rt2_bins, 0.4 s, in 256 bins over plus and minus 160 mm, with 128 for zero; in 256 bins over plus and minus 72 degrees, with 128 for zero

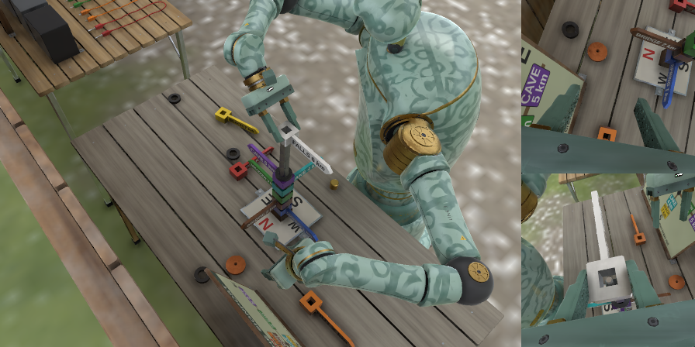R 396 193 1092, -46 58 -67, 78 63 0, 44. L 420 445 922, 32 -41 -85, -72 -69 6, 68. Base. Camera 457 874 1871, 0 -58 -81, -100 1 -1

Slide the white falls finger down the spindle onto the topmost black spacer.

0 128 128 93 128 128 128 177 168 97 121 97 109 143 97 128 128 128
